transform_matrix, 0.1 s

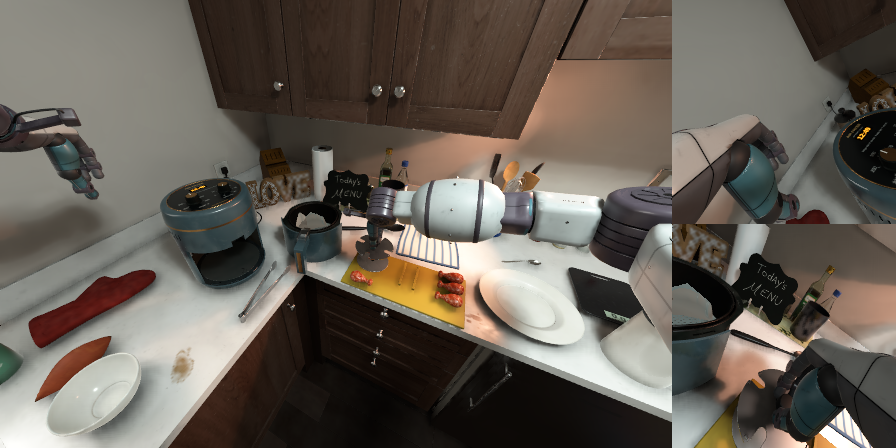R 763 -140 1013, 0 0 -100, 95 -31 0, 15, tips 22 36 153, 34 70 154, 8 74 154. L 599 550 1330, 21 13 -97, -82 -51 -25, 49, tips 22 -23 153, 30 -93 154, 6 -93 154. Base. Head 0 36. Camera 138 0 1547, 81 0 -59, 0 -100 0
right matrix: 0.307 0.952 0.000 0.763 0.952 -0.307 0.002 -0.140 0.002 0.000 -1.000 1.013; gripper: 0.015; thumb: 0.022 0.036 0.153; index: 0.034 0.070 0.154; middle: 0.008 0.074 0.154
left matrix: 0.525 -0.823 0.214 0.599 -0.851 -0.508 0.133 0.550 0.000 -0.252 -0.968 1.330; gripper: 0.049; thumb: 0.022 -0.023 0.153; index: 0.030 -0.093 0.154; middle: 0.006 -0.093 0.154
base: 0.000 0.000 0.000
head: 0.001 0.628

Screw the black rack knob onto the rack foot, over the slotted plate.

right matrix: 0.578 0.816 0.001 0.763 0.816 -0.578 0.003 -0.140 0.003 -0.001 -1.000 1.010; gripper: 0.000; thumb: 0.024 0.063 0.144; index: 0.031 0.056 0.149; middle: 0.008 0.062 0.148
left matrix: 0.526 -0.822 0.215 0.599 -0.850 -0.509 0.133 0.550 0.000 -0.253 -0.967 1.330; middle: 0.006 -0.093 0.155
